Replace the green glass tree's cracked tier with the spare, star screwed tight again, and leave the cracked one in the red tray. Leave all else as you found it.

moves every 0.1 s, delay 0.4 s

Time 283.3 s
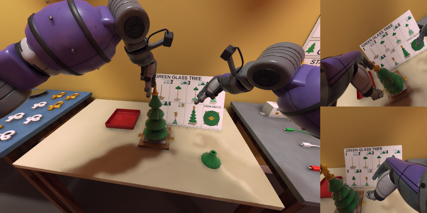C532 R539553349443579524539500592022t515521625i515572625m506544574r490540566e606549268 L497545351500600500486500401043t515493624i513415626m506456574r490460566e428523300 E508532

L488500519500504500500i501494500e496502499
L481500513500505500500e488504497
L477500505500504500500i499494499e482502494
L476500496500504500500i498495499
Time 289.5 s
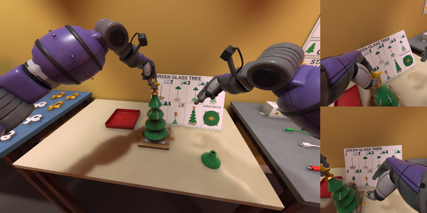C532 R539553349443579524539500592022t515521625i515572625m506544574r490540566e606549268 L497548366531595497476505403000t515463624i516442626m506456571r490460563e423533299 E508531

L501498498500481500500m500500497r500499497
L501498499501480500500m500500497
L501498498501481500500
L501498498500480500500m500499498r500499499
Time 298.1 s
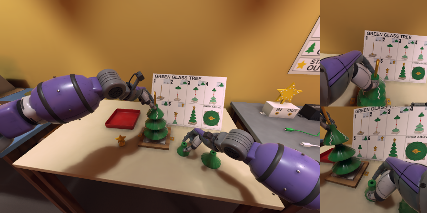C532 R531609343439579509514500599022t514521624i515573625m506544574r490540566e606574257 L497571366561579508512500401007t515467624i517434625m506456564r490458557e410546292 E508532

R519465493 L500444500e506472505
R531476487500503500500 L500441500e508471505
R541489483500504500500 L496444502
R545497481500505500500 L487452508500499500500
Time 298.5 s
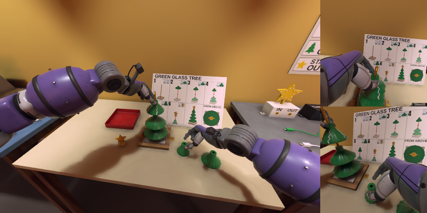C532 R533601343439579509514500599022t514521624i515573625m506544574r490540566e608570256 L497560366561579508512500401008t514467624i516434625m506455563r490457556e411541293 E508532

R544501481500505500500 L475465515500497500500
R539507483500505500500 L463485523500496500500
R533514486499504500500 L457503528500495500500
R522517491499503500500 L457520528500495500500
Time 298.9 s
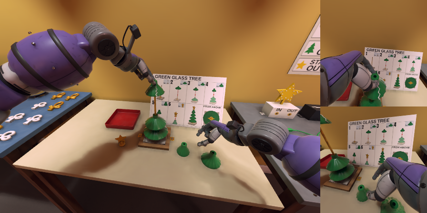C532 R551595336440579513521499598022t515521624i515573625m506544574r490540566e617563246 L493537368561579508513500401008t515467624i517434625m506455563r490457556e414531295 E508532

R513515495 L461531525500494500500t505481493i502520493e489512494
R505509497500501500500 L466541521500494500500e488514493
L470545519501494500500
L473547517501495500500
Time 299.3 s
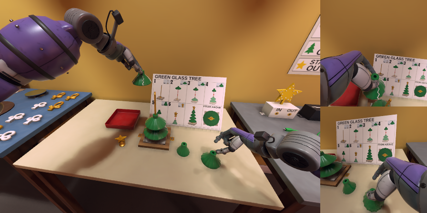C532 R563600331441579516526500597022t515521624i515573625m506544574r490540566e623559234 L477539379560579512520500402008t514467624i516434625m506455563r490457556e412532293 E508531

L473549517500495500500
L474549516500495500500
L474547516500495500500
L474547516500495500500
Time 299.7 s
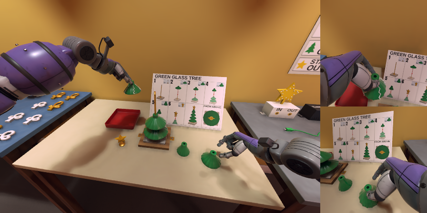C532 R564601330441579516527500596022t515521624i515573625m506544574r490540566e623559233 L466555386559579516526500404008t516467624i516434625m506455563r490457556e408538291 E508532

L475547516500495500500e504515500
L477547515501495500500t502481493e506515502
L481543512
L486535508500498500500
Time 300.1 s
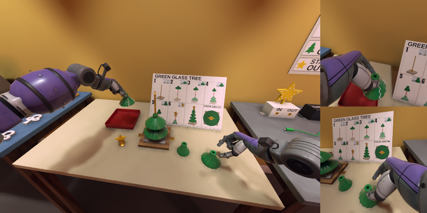C532 R564601330441579516527500596022t515521624i515573625m506544574r490540566e623559233 L455575393558579520533499405008t516467624i516434625m506455563r490457556e408547290 E508532

L491523505
L496510503
hold
hold
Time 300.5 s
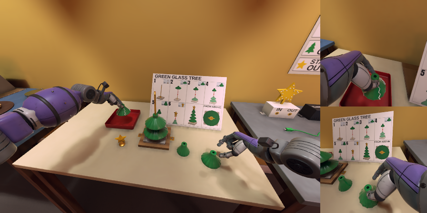C532 R564601330441579516527500596022t515521624i515573625m506544574r490540566e623559233 L446595398557579523537499407008t516467624i516434625m506455563r490457556e411553291 E508532

hold
hold
L500508500
R500501500t501502500i500498500 L500517500
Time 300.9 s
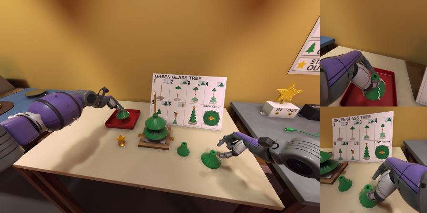C532 R564601330441579516527500596022t515521624i515573625m506544574r490540566e623559233 L446596399557579523537500407008t516467624i516434625m506455563r490457556e412555291 E508532

R496509502 L501523499
R491518503t501509499i501491499m500500498r500500498 L501520500
R489521503t500500501i500499500m500500501r500501500 L500515500
R490519502t500507499i500493499m500500499r500500499 L499512500
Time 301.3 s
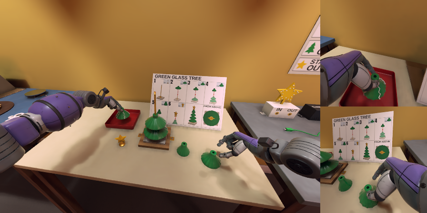C532 R564601330441579516527500596022t515521624i515572625m506544574r490540566e623559233 L445600399557579523537500407008t516467624i516434625m506455563r490457556e413556291 E508531

R494510501t499497501i499503501m500500501r500500501
R498504500
L500500499
Rt500503500i500497500 Lt502486496i502515495
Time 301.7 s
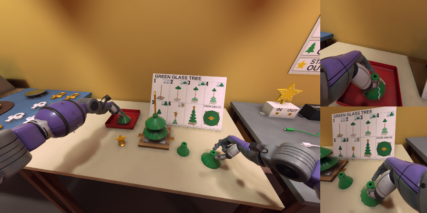C532 R560608332441579516527500596015t515526624i516567625m507544573r490541565e621564235 L446607399557579523537500407008t516467624i516434625m506455563r490457556e415559291 E508532

Rt500506500i500494500 Lt501495499i501505499
Rt500506500i500494500 L500500500t500501500i500499500
Rt500505500i500499500 Li500498500
Rt501503499i501494498 Lt500501500i500498500
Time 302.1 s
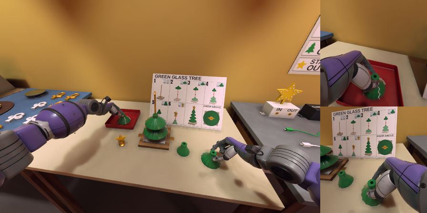C532 R559609332441579516527500596017t515525625i515569626m507544574r490540566e620565236 L446607399557579523537500407008t515467624i516434625m506455563r490457556e415560291 E508532

Rt501511497i502486496m500500498r500500498 Lt501502500i500498500
Rt502518494i503478493m500500497r500500497 Lt501507500i500495500m500501502r500501502
Rt502521492i504477492m500500497r500500497 Lt500509500m500501505r500501505
Rt502522492m500500497r500500497 Li499498500m500502507r500501505
Rt501515495i502485495m500500497r500500497 Lm500501507r500501506
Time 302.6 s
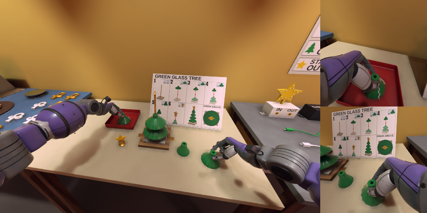C532 R559609332441579516527500596010t515529625i515565625m507544573r490540565e620565236 L446607399557579523537500407012t515470624i516431625m506455563r490457556e415560291 E508532

R500497500t501509498i500490497m500500497r500500497 L500498500m500500506r500501505
R500487500m500500497r500501497 L499489499m500500502r500501504
R499473500m500500497r500501497 L497478498t500497500i500503500m500499502
R496458502t503512497i502489497m500500497 L497467491500500502500e482482493
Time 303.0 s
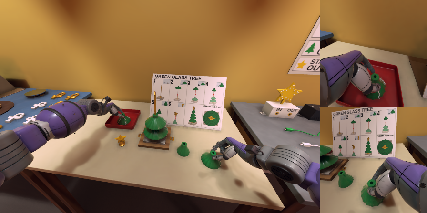C532 R559609332441579516527500596009t515530624i516564626m507544569r490540561e620565236 L446607399557579523537500407021t515479624i515427625m506457570r490459562e415560291 E508532

R492450505t503514496i502487496m500500497r500501498 L499464482500501504500t501490498i501509498m500499500r500500499e475479488
R485447509500501501500t503516495i502485495m500501498 L505473469499502506500t500501500i500501500m500500501r500500501e470482481
R478449511500502501500t503518495i502482495m500501498r500501499 L511488458498502508500t500494499i500507499m500500499r500500499
R473450515500502500500t504519494i503480494r500501499 L514496451497503510500t499502501i499499501m500500501r500500501
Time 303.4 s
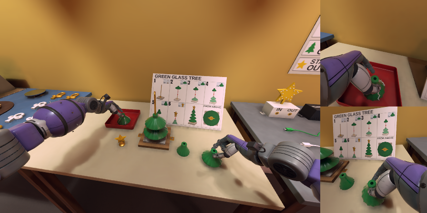C532 R559602332441579516527500596010t514529624i515564625m507544566r490541558e621562236 L445602398557579523537500407020t515478624i515428625m506457573r490460565e411556290 E508532

R470453516500502500500t504521493i504478492e484491539 L514499450497503510500t500496499i500504499r499500500
R469455517500502500500 L514500450497503510500t500503501i500497501r500500501
R469455517500502500500 L514501450497503510500
R470455517500502500500 L513506454497504510500
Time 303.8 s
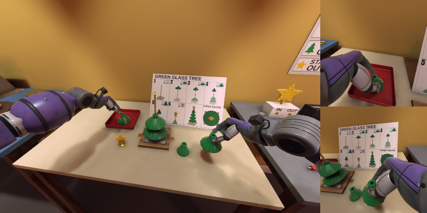C532 R551579337441579518529500596009t514530624i515564626m507545563r490543556e618559247 L448592382548585520535503406012t515472624i515434625m506456573r490460565e399551281 E508532

R469455517501503500500 L512512460497504509500
R469456517 L509516472498503507500
R468456517500502500500 L505516483498502505500e499499499
R466459519500502500500 L503511493499501503500e500498501
